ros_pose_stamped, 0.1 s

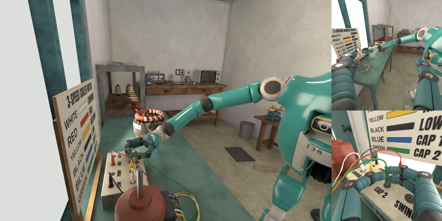R 684 -466 87, 96 26 -9, 26 -97 3, 3, tips 0 -11 129, 12 9 130, -12 10 130. L 460 123 307, -15 -99 -7, -99 16 -3, 126, tips 0 75 145, 12 -74 147, -12 -74 147. Camera 885 -20 405, -61 -74 -29, -78 63 3
right_pose: {position: {x: 0.6840, y: -0.4663, z: 0.0870}, orientation: {x: -0.729, y: -0.106, z: -0.671, w: 0.079}}
right_gripper: {position: 0.0034}
right_thumb: {thumb_x: 0.0000, thumb_y: -0.0108, thumb_z: 0.1287}
right_index: {index_x: 0.0115, index_y: 0.0091, index_z: 0.1298}
right_middle: {middle_x: -0.0115, middle_y: 0.0104, middle_z: 0.1302}
left_pose: {position: {x: 0.4598, y: 0.1230, z: 0.3070}, orientation: {x: 0.466, y: -0.563, z: 0.451, w: 0.512}}
left_gripper: {position: 0.1261}
left_thumb: {thumb_x: 0.0000, thumb_y: 0.0752, thumb_z: 0.1454}
left_index: {index_x: 0.0115, index_y: -0.0741, index_z: 0.1465}
left_middle: {middle_x: -0.0115, middle_y: -0.0741, middle_z: 0.1465}

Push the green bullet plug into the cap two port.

right_pose: {position: {x: 0.6833, y: -0.4670, z: 0.0784}, orientation: {x: -0.734, y: -0.106, z: -0.666, w: 0.079}}
right_gripper: {position: 0.0000}
right_thumb: {thumb_x: 0.0000, thumb_y: 0.0027, thumb_z: 0.1195}
right_index: {index_x: 0.0115, index_y: -0.0018, index_z: 0.1233}
right_middle: {middle_x: -0.0115, middle_y: -0.0018, middle_z: 0.1229}
left_pose: {position: {x: 0.4600, y: 0.1228, z: 0.3068}, orientation: {x: 0.467, y: -0.563, z: 0.451, w: 0.512}}
